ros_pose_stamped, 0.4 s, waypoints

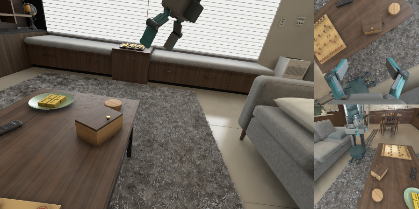R 656 301 383, 16 36 -92, 75 -66 -12, 96. Base. Camera 227 369 441, 88 -18 -45, -14 -98 12
pose: {position: {x: 0.6562, y: 0.3008, z: 0.3829}, orientation: {x: -0.897, y: -0.393, z: -0.150, w: 0.134}}
gripper: {position: 0.0960}
base: {forward: 0.0000, left: 0.0000, turn_left: 0.000}

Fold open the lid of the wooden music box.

pose: {position: {x: 0.6561, y: 0.3007, z: 0.3830}, orientation: {x: -0.897, y: -0.393, z: -0.150, w: 0.136}}
base: {forward: 0.0802, left: -0.0156, turn_left: 0.108}
